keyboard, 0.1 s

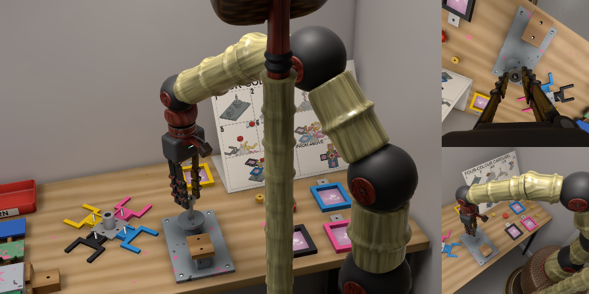R -124 935 1243, 0 100 0, -73 0 -68, 32. Camera 1059, -3 54 84, 100 5 0

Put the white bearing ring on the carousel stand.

> a1 f2 w1 x5
